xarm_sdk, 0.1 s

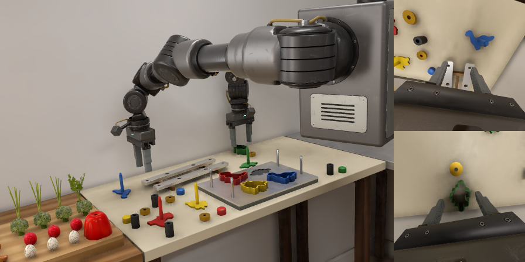R 673 -322 888, 0 0 -100, 16 99 0, 73. L 691 165 932, 0 0 -100, 96 -26 0, 55. Base. Camera -316 967 1347, 67 -70 -24, -74 -67 -8
right.set_servo_cartesian([672.6, -322.4, 888.2, 179.8, -0.3, 170.8])
right.set_gripper_position(564)
left.set_servo_cartesian([690.7, 165.2, 932.2, -179.9, 0.2, 74.7])
left.set_gripper_position(422)
base.move(0.0, 0.0, 0.0)

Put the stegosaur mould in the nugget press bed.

right.set_servo_cartesian([674.9, -322.6, 887.8, 179.9, 0.0, 170.9])
left.set_servo_cartesian([690.5, 165.1, 932.4, -179.8, 0.2, 74.8])
base.move(-0.1, 0.0, 0.0)
